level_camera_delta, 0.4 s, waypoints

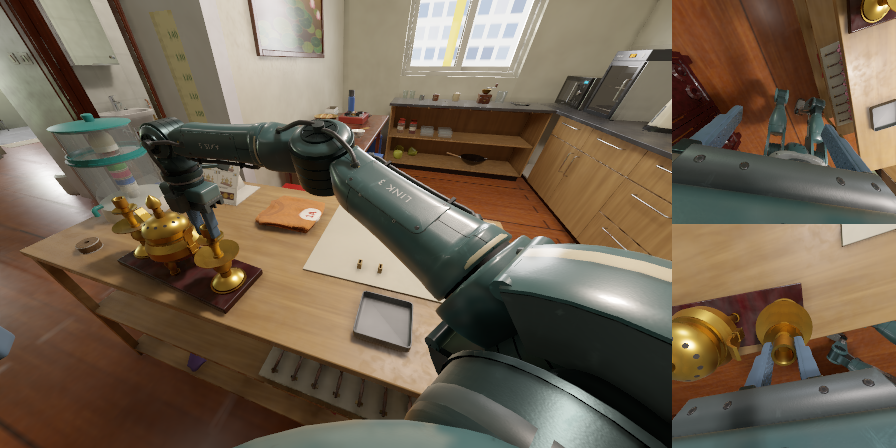R -299 318 414, 0 100 1, 94 0 -34, 29. L -299 164 44, 0 100 0, 80 0 60, 110. Base. Head -37 36. Camera 519, 0 59 81, 100 0 0

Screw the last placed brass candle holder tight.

R500513500499542500489 L499500501500500500500 B500500500 E501500
